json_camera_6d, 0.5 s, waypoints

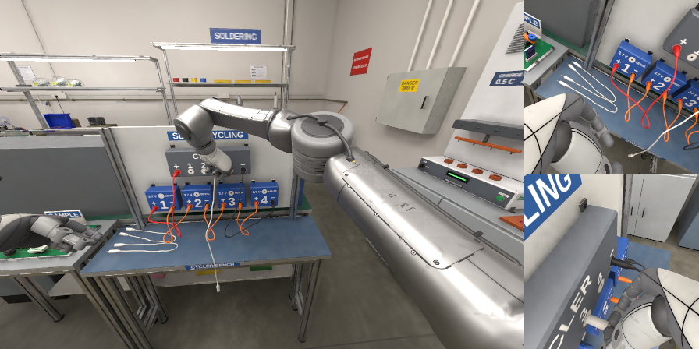R -175 4 651, -44 55 71, 89 34 29, 0, tips 18 43 122, 19 61 123, 7 48 68, -11 47 60. L -373 151 397, 80 47 36, 47 -13 -87, 11, tips 17 -32 122, 18 -70 124, 6 -47 80, -11 -44 71. Base. Camera 1340, 0 -90 -44
{"right": {"position": [-0.175, 0.004, 0.651], "rotation": [0.087, -0.764, 0.639, 0.893, 0.344, 0.290], "gripper": 0.000, "thumb": [0.018, 0.043, 0.122], "index": [0.019, 0.061, 0.123], "middle": [0.007, 0.048, 0.068], "ring": [-0.011, 0.047, 0.060]}, "left": {"position": [-0.373, 0.151, 0.397], "rotation": [0.362, -0.872, 0.330, 0.473, -0.133, -0.871], "gripper": 0.011, "thumb": [0.017, -0.032, 0.122], "index": [0.018, -0.070, 0.124], "middle": [0.006, -0.047, 0.080], "ring": [-0.011, -0.044, 0.071]}, "base": [0.000, 0.000, 0.000]}

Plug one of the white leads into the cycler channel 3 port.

{"right": {"position": [-0.174, 0.005, 0.645], "rotation": [0.087, -0.767, 0.636, 0.893, 0.344, 0.292], "gripper": 0.014, "thumb": [0.016, 0.029, 0.122], "index": [0.018, 0.072, 0.124], "middle": [0.006, 0.047, 0.080], "ring": [-0.011, 0.043, 0.071]}, "left": {"position": [-0.373, 0.151, 0.398], "rotation": [0.362, -0.872, 0.331, 0.473, -0.134, -0.871], "gripper": 0.010, "thumb": [0.016, -0.031, 0.122], "index": [0.018, -0.070, 0.124], "middle": [0.006, -0.047, 0.080], "ring": [-0.011, -0.044, 0.070]}, "base": [0.000, 0.000, 0.000]}
